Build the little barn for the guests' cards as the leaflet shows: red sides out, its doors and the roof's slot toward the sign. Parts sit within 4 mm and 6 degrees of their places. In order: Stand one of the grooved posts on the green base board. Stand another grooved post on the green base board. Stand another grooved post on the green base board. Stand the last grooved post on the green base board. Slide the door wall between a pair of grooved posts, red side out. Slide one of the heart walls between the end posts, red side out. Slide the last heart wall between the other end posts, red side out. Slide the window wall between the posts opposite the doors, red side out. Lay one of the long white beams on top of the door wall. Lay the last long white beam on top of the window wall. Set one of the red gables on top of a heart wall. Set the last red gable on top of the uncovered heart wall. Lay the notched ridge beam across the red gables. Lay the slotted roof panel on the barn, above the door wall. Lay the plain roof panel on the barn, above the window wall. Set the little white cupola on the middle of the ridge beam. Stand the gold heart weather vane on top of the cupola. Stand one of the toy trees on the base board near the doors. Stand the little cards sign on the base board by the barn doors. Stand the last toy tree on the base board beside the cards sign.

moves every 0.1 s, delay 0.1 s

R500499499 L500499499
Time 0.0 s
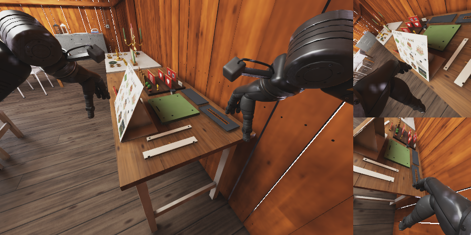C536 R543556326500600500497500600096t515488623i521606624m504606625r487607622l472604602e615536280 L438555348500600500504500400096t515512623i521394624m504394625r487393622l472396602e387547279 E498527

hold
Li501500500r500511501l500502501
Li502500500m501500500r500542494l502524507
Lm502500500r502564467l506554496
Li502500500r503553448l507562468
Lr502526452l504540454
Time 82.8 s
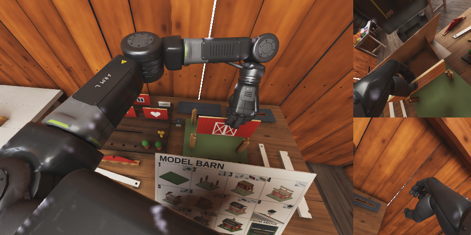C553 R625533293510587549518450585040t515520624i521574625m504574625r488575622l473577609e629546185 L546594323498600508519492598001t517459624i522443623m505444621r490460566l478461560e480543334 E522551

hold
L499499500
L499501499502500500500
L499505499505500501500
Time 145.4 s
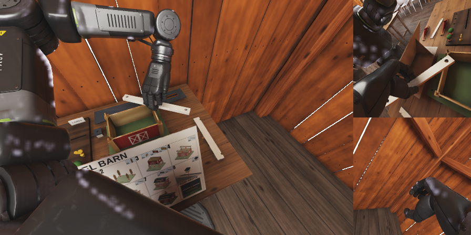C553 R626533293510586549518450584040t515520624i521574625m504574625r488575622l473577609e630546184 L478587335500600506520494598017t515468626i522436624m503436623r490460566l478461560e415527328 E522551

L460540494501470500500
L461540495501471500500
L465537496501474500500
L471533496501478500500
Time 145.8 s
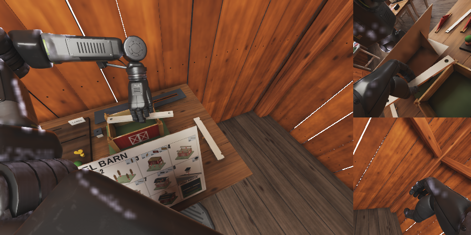C553 R626533293510586549518450584040t515520624i521574625m504574625r488575622l473577609e630546184 L465601333498600507484493599017t515468626i522436624m503436623r490460566l478461560e400535320 E522551

L482525497501486501500
L491516499501493500500
L497507500500498500500
L499502501
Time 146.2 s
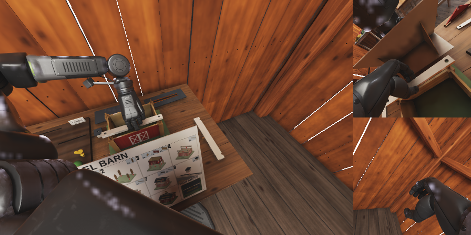C553 R626532293510586549518450584040t515520624i521574625m504574625r488575622l473577609e630546185 L456612332496600507463492592017t515468626i522436624m503436623r490460566l478461560e391542313 E522551

hold
hold
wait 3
L501500501
hold
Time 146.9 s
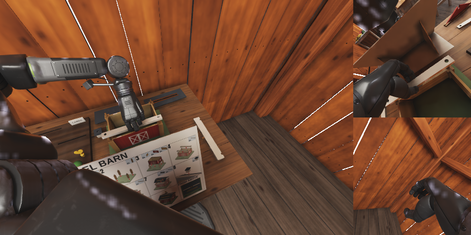C553 R626533293510586549518450584040t515520624i521574625m504574625r488575622l473577609e630546185 L456613332496600507463492592017t515468626i522436624m503436623r490460566l478461560e391542313 E522551

hold
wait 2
L500501500
L500503500500500499500
L500504501
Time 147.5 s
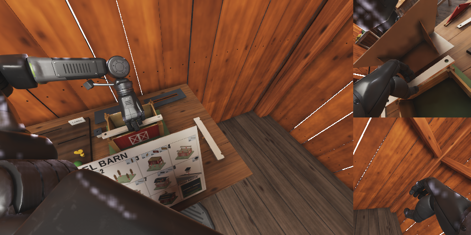C553 R626533293510586549518450584040t515520624i521574625m504574625r488575622l473577609e630546185 L456613332496600507463492592017t515468626i522436624m503436623r490460566l478461560e391542313 E522551

L500504501
L500504501501500499500
L500504501
L500503500
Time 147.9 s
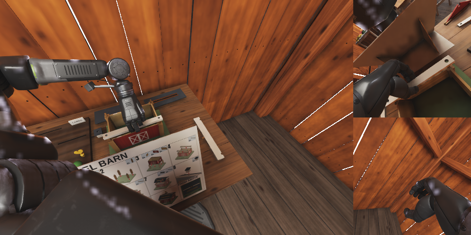C553 R626533293510586549518450584040t515520624i521574625m504574625r488575622l473577609e630546185 L456615332497600508463492592017t515468626i522436624m503436623r490460566l478461560e391543313 E522551

L500503500
L500504500
L500505501
L500505501e501507502
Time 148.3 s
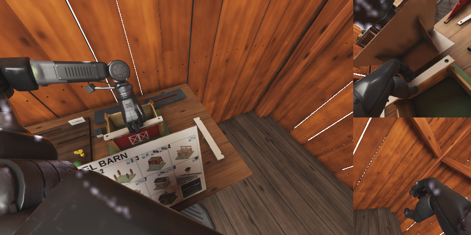C553 R626533293510586549518450584040t515520624i521574625m504574625r488575622l473577609e630546185 L456616332498600508463492592017t515468626i522436624m503436623r490460566l478461560e391543313 E522551

L500505500e501506501
L500505500e500506501
L500505500
L500505501
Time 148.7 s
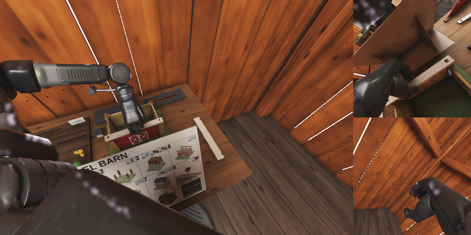C553 R626533293510586549518450584040t515520624i521574625m504574625r488575622l473577609e630546184 L456619332498600508463492592017t515468626i522436624m503436623r490460566l478461560e391546314 E522551

L500505501
L500505501
L500504500
L500503500
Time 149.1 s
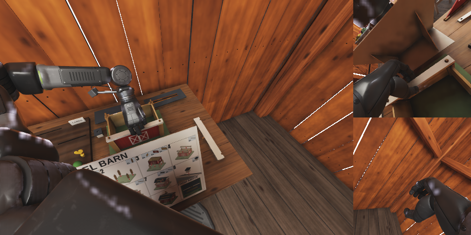C553 R626533293510586549518450584040t515520624i521574625m504574625r488575622l473577609e630546184 L456621332498600508463492592017t515468626i522436624m503436623r490460566l478461560e391546314 E522551

hold
L500499500
hold
hold
hold
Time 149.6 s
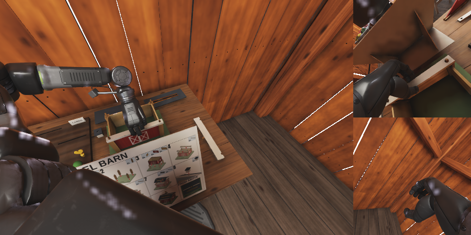C553 R626533293510586549518450584040t515520624i521574625m504574625r488575622l473577609e630546185 L456621332498600508463492592017t515468626i522436624m503436623r490460566l478461560e391546314 E522551

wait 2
Lt500484495
Lt500492498i500503499m500503499
Lt500501500i500499500m500500501
Lm500499500
Lt500501500i500498500m500498500
L500496501t500502499i500498500m500498499
L500491501t500503500i500497500m500497500
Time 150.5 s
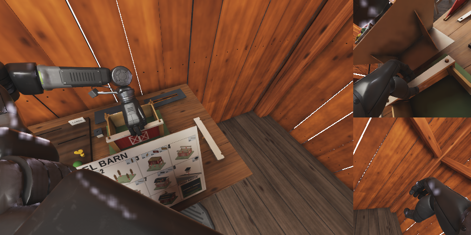C553 R626533293510586549518450584040t515520624i521574625m504574625r488575622l473577609e630546185 L456621332498600508463492592020t515470626i522434624m503435623r490460566l478461560e391546314 E522551

L500484500t500511499i500490501m501490501
L499480500499498500500i501491501m502491502
L499480501499492500500t500507499i501494501
L499483501499486500500i501499500m502499501
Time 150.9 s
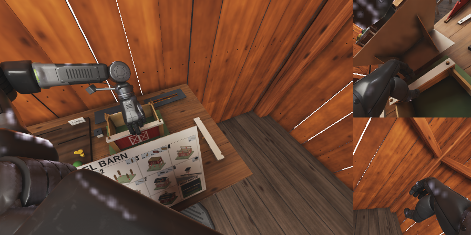C553 R626533293510586549518450584040t515520624i521574625m504574625r488575622l473577609e630546184 L456616332498600508462492592037t515478625i522426625m504426624r490460566l478461560e390545313 E522551

L498487501499479500500i501502500m501502500
L497492501499474500500i501503500m501502500
L497495502499471499500
L498495502499471499500
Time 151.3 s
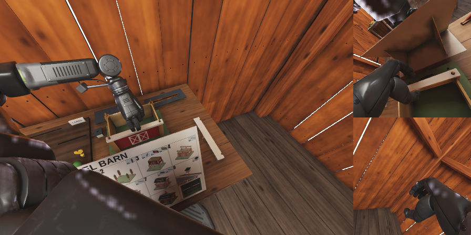C553 R626533293510586549518450584040t515520624i521574625m504574625r488575622l473577609e630546184 L455611332496600505435493576039t515480624i524426625m506426625r490460566l478461560e384547305 E522551

L498494502499471499500
L498495501499472499500t500499500
L497495502500473499500
L498496502500475499500
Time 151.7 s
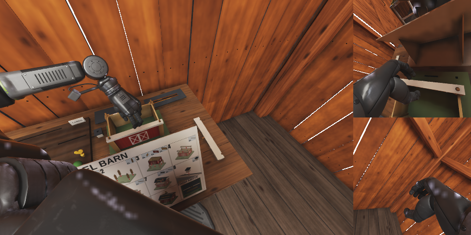C553 R626533293510586549518450584040t515520624i521574625m504574625r488575622l473577609e630546185 L454609333496600502411495545038t515480624i524427625m506426625r490460566l478461560e378550296 E522551

L498497501500481499500
L499498501500487500500
L500498501500493500500
hold
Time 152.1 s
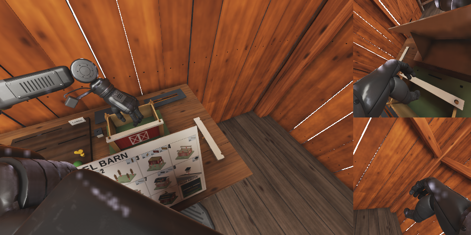C552 R626533293510586549518450584040t515520624i521574625m504574625r488575622l473577609e630546185 L453608333496600501403496523037t515480624i524427625m506426625r490460566l478461560e376552291 E522551

hold
hold
B500500502
B501501508
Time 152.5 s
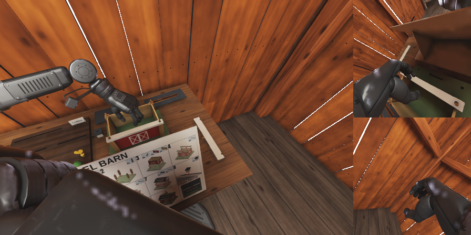C552 R626533293510586549518450584040t515520624i521574625m504574625r488575622l473577609e630546185 L453608333496600501402496521037t515480624i524427625m506426625r490460566l478461560e376552290 E522551

B501502518
B502503528
B503504536
B504505544
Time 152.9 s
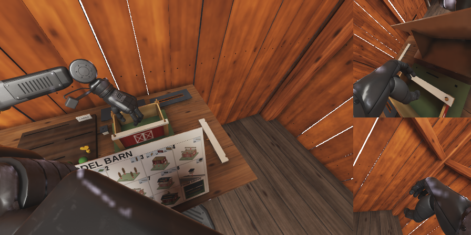C552 R626533293510586549518450584040t515520624i521574625m504574625r488575622l473577609e630546183 L453607333496600501402496521037t515480624i524427625m506426625r490460566l478461560e377552292 E522551

B504506553
B504507561
B505507565
B505508570
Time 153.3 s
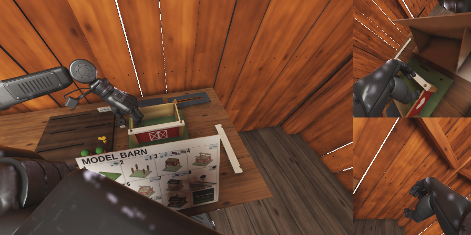C552 R626533293510586549518450584040t515520624i521574625m504574625r488575622l473577609e630546185 L453608333496600501402496521037t515480624i524427625m506426625r490460566l478461560e376552290 E522551

B505508575
B505509579
B506509580
B506509580
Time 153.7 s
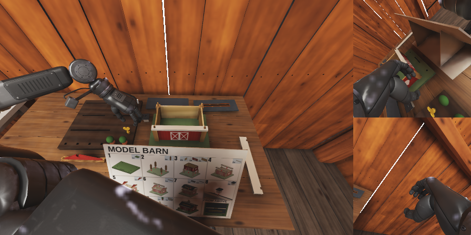C552 R626533293510586549518450584040t515520624i521574625m504574625r488575622l473577609e629546180 L453608333496600501402496521037t515480624i524427625m506426625r490460566l478461560e378552294 E522551

B506509582
B506509580
B506509578
B505508573
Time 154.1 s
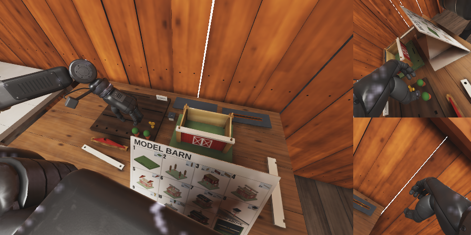C553 R626533293510586549518450585040t515520624i521574625m504574625r488575622l473577609e629546180 L453608333496600501402496521037t515480624i524427625m506426625r490460566l478461560e378552293 E522551

B505508570
B505507564
B504507557
B503506550
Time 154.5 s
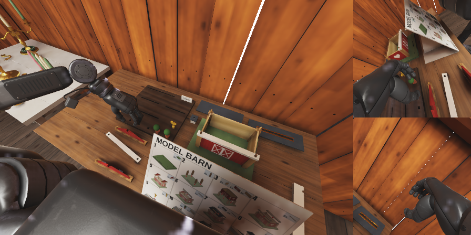C553 R626533293510587549518450585040t515520624i521574625m504574625r488575622l473577609e629546182 L453608333496600501402496521037t515480624i524427625m506426625r490460566l478461560e377552292 E522551

B503505543
B503503534
B502502525
B501502515
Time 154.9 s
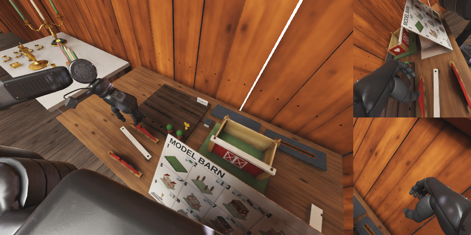C553 R626533293511586549518450585040t515520624i521574625m504574625r488575622l473577609e630546183 L454608333496600501402496521037t515480624i524427625m506426625r490460566l478461560e377552291 E522551

B500501506
hold
hold
hold
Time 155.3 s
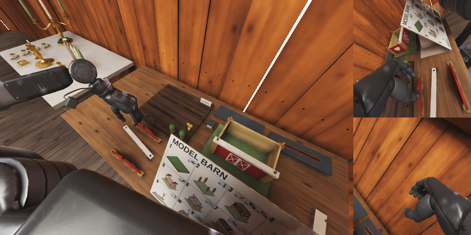C552 R626533293511586549518450584040t515520624i521574625m504574625r488575622l473577609e630546185 L454608333496600501402496521037t515480624i524427625m506426625r490460566l478461560e376552290 E522551

hold
hold
L500503501500496500500
L499508502500491500500
L498515502500483499500
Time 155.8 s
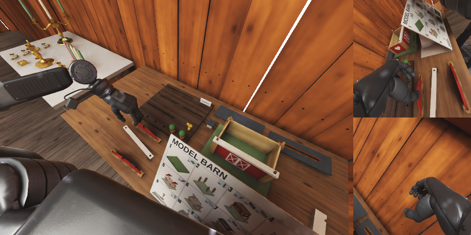C553 R626533293510586549518450584040t515520624i521574625m504574625r488575622l473577609e630546185 L453608333496600501402496518037t515480624i524427625m506426625r490460566l478461560e376552290 E522551

L497520502500476499500
L496524502500471499500
L497525502500470498500
L497526502500470498500
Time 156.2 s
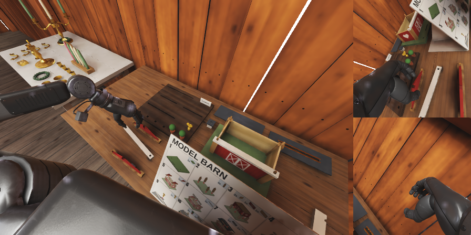C552 R626533293510586549518450584040t515520624i521574625m504574625r488575622l473577609e630546185 L452617334497600500401497485037t515479624i524427625m506426625r490460566l478461560e373554284 E522551

L497526503500470499500
L497527502501470499500e499503490
L498527502501472499500
L498528502501477499500
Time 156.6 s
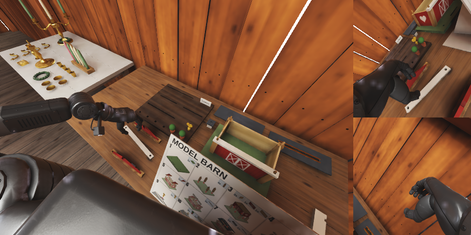C552 R626533293510586549518450584040t515520624i521574625m504574625r488575622l473577609e630546185 L451629335499600499418499443037t515479624i524427625m506426625r490460566l478461560e372555279 E522551

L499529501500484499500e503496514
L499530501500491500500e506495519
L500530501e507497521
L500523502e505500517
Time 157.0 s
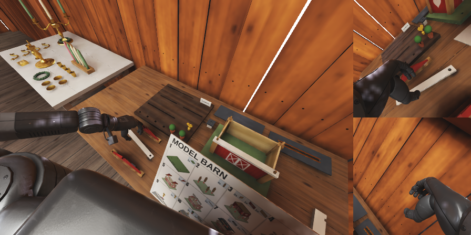C552 R626533293510586549518450584040t515520624i521574625m504574625r488575622l473577609e630546185 L450639335500600499427500431037t515479624i524427625m506426625r490460566l478461560e373553283 E522551

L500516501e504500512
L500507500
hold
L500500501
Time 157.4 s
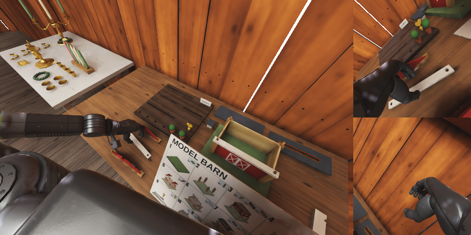C552 R626533293510586549518450584040t515520624i521574625m504574625r488575622l473577609e630546185 L450645334500600500428500431037t515479624i524427625m506426625r490460566l478461560e375553288 E522551

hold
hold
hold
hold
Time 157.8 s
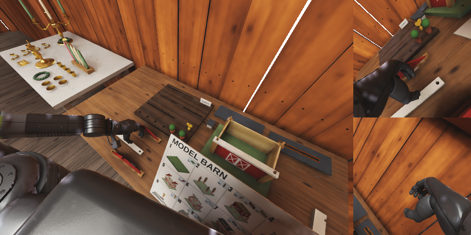C552 R626533293510586549518450584040t515520624i521574625m504574625r488575622l473577609e630546185 L450645334500600500428500431037t515479624i524427625m506426625r490460566l478461560e375553288 E522551

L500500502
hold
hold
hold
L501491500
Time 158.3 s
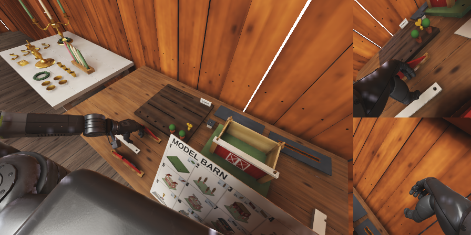C552 R626533293510586549518450584040t515520624i521574625m504574625r488575622l473577609e630546185 L450645335500600500428500431037t515479624i524427625m506426625r490460566l478461560e375553289 E522551

L500483501
Re500501500 L495474502500499500500e493494481
L487473503500497500500
L475485504500494500500
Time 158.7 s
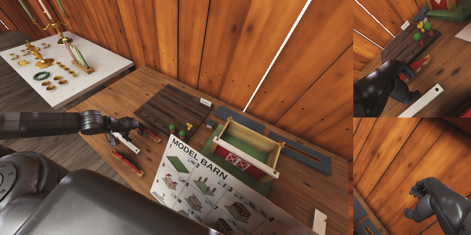C552 R626533293510586549518450584040t515520624i521574625m504574625r488575622l473577609e630546185 L449638335500600500428500430037t515479624i524427625m506426625r490460566l478461560e373552282 E522551

L465502507500492500500
L460517508500491500500
L464523508500492500500
L475522505500495500500
